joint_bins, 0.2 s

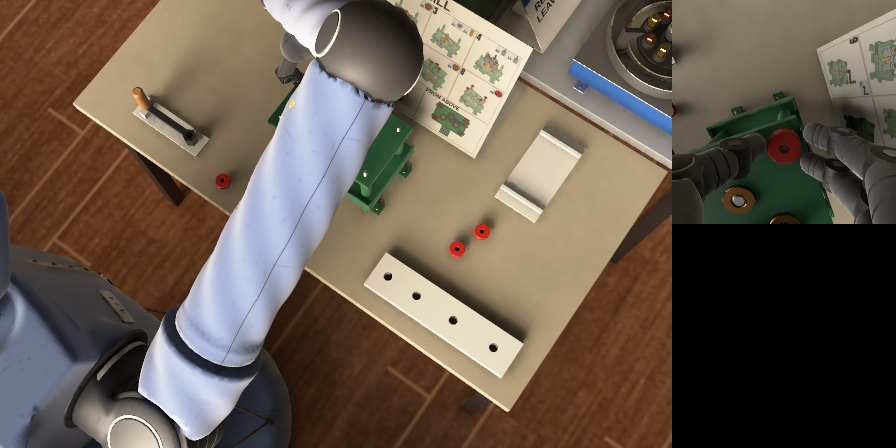R joints 125 2 -142 104 -35 24 -150, 732 33 981, -1 0 -100, 92 -39 -1, 33, tips 0 -28 177, 15 27 178, -15 27 178. Torso joints 734. Base. Camera 196 -504 2509, 19 20 -96, 59 -81 -5

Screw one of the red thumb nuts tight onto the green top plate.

128 129 128 128 129 129 125 55 128 128 128 128 128 128 128 128 128 128 128 128 128
